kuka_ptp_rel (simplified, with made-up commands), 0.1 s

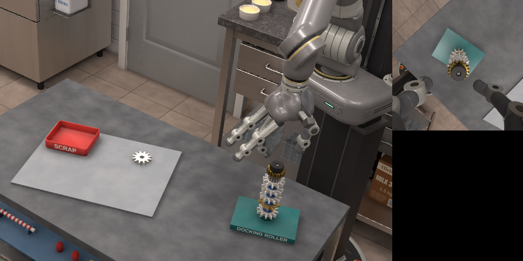R joints -15 17 13 103 -24 71 32, 517 224 245, 0 0 -100, 93 -38 0, 65, tips 0 -52 176, 30 125 157, 0 35 178, -30 125 157. Torso joints 840. Camera 1533 1015 1154, -56 -60 -57, -78 62 10

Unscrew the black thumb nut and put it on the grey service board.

PTP_REL {A1 -1.47, A2 -0.06, A3 -1.71, A4 0.10, A5 0.49, A6 -0.24, A7 10.74}
GRIP(51.8)
SET_thumb({thumb_x 0.0, thumb_y 3.7, thumb_z 0.0})
